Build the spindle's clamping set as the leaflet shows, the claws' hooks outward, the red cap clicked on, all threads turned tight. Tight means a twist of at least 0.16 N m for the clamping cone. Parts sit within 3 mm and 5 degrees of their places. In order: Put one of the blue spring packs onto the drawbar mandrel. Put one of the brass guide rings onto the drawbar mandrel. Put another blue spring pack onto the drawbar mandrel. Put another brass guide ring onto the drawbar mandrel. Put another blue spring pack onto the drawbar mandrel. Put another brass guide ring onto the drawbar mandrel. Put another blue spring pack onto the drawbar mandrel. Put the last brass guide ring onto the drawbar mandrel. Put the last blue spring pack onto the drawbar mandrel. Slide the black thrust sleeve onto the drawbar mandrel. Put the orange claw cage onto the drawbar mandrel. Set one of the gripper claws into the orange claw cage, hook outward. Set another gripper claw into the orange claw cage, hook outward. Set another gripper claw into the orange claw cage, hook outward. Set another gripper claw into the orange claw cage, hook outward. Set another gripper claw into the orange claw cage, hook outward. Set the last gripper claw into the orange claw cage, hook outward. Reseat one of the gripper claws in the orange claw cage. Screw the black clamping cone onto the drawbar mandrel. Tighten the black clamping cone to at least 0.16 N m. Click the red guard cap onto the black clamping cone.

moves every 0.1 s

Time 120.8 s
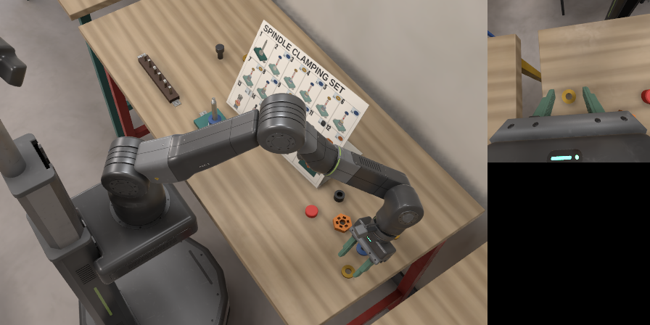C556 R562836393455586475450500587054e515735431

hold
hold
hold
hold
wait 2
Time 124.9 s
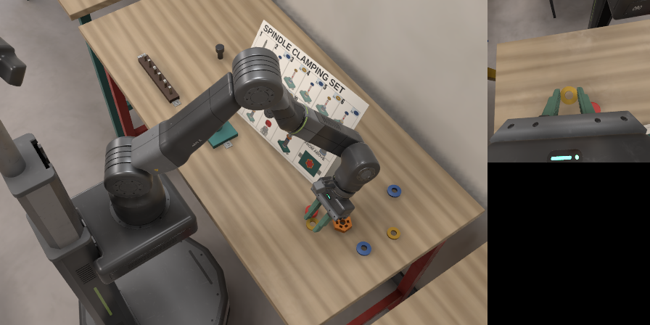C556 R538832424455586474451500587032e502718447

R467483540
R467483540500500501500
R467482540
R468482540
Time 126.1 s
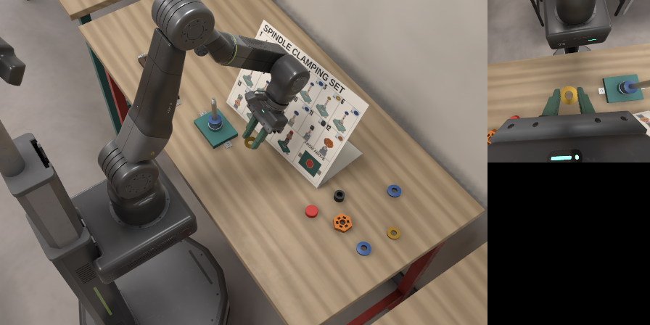C556 R497811476456585472448501586032e464695469

R469485542
R469487542
R469489542
R469492543501501500500
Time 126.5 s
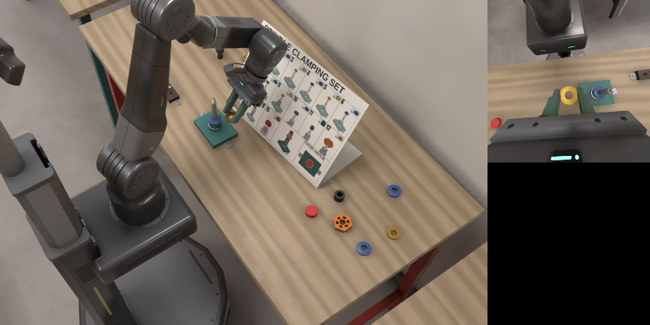C556 R484806494456585472448501586032e454693473

R470495542
R474498536
R479501530
R485502522
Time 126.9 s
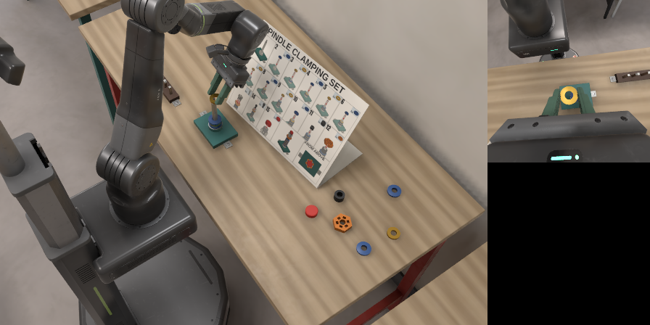C556 R473806509456585473449501586032e449693478

R490502514
R495501507
hold
hold
hold
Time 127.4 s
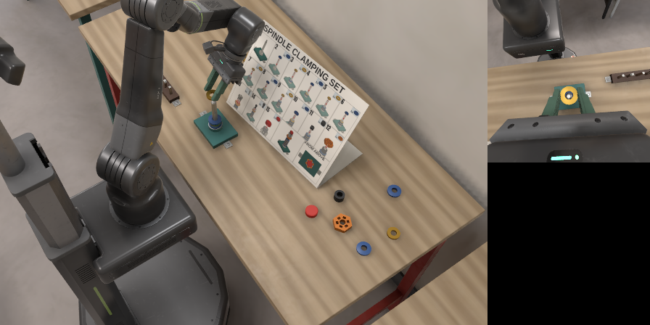C556 R472806512455585473449500586032e448694480

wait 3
R501500497
hold
R500500498500501500500
hold
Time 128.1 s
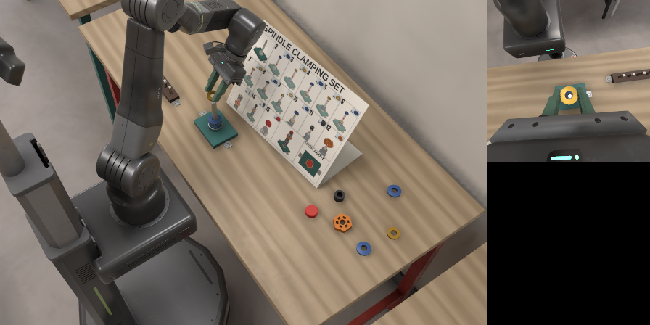C556 R472807511455585474450500586032e448694480

hold
R500505500
R500511501
R500514501
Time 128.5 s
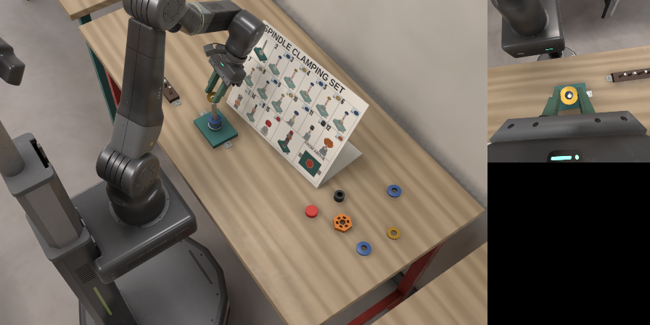C556 R472809512455585474450500587032e449695481

R500514500
R500516499
R499518498
R499526499
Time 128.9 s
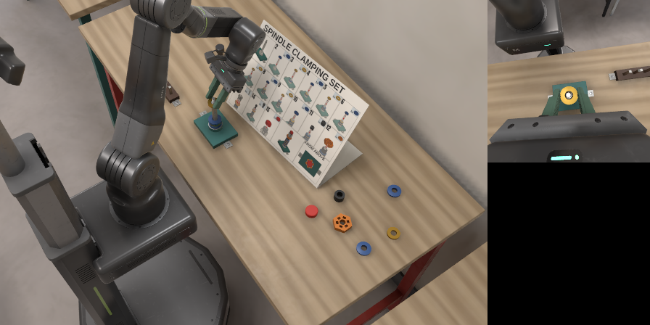C556 R472816512455585474450500586033e452697486

R499532499
R499532499
R500526499
R499518499
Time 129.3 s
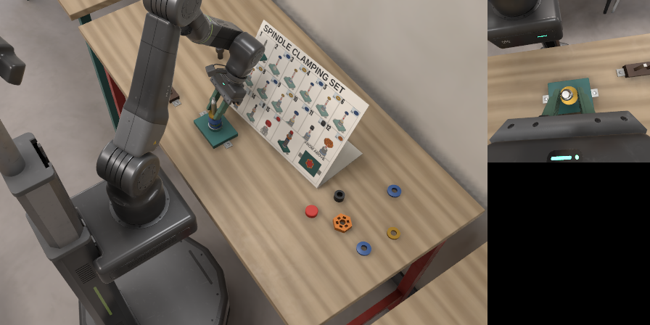C556 R472829512455585473450500586032e457703493

R499511499501500500518
R499505499
hold
hold
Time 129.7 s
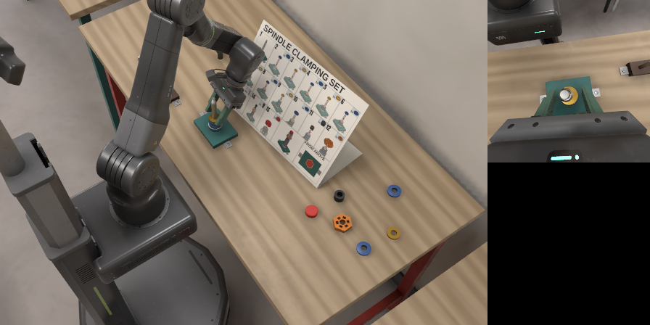C556 R472833512455585474450500586050e458705495

R500500499
hold
hold
hold
R509492500
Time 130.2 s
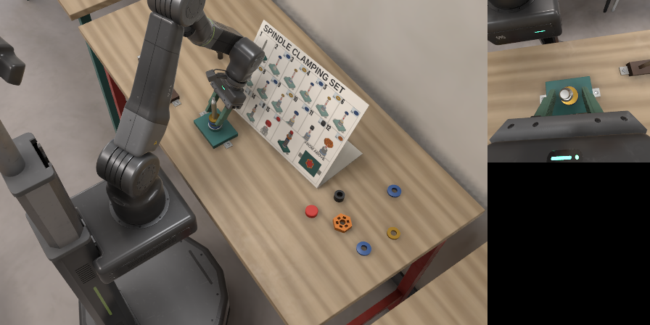C556 R472833512455585474450500586050e458705495

R519485500
R529481492500499499500
R535480483
R538482474501500499500
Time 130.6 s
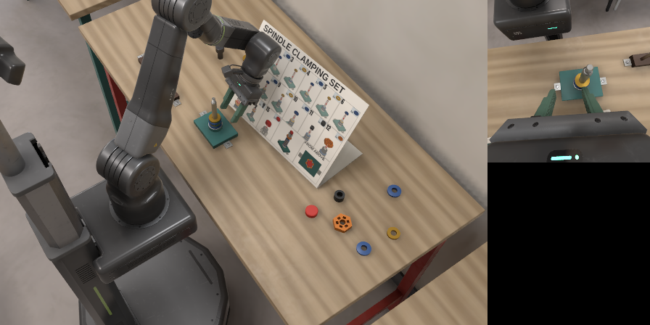C556 R486825508456586474449500586050e462703490

R538485467501500499500
R537487463501499498500
R536490462
R534492461500500498500
